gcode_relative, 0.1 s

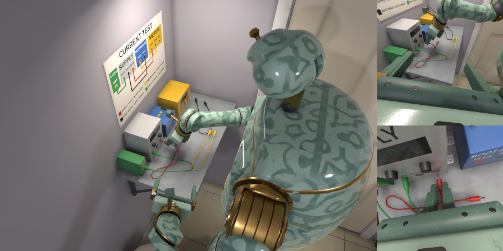R 453 -196 53, 53 -1 -85, 0 -100 1, 11. L 296 69 190, 27 -91 -32, -95 -21 -21, 110. Base. Camera 67 514 993, 26 -64 -72, -93 -38 0

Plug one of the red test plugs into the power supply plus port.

T1 G91 G1 X2.0 Y0.8 Z0.3 A-0.1 B0.2 C0.3 S0.0
